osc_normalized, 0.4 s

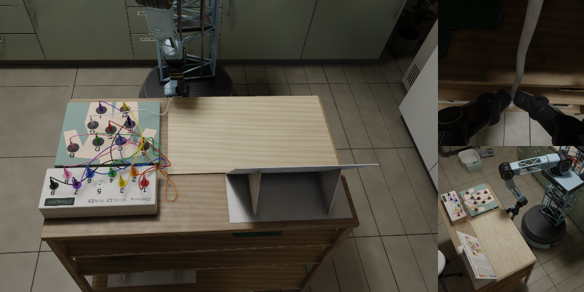R 535 -127 628, 65 -7 -76, -13 -99 -2, 1, tips 0 -12 176, 30 107 171, 0 12 178, -30 107 171. Base. Camera 1691 -246 1970, -58 16 -80, 19 98 6

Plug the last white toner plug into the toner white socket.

[-0.036, 0.001, 0.039, 0.000, 0.000, 0.000, 1.00, 0.000, 0.000, 0.000, 0.000, -0.047, 0.024, 0.000, 0.000, 0.000, 0.000, -0.031, 0.017, 0.000, 0.000, 0.000]
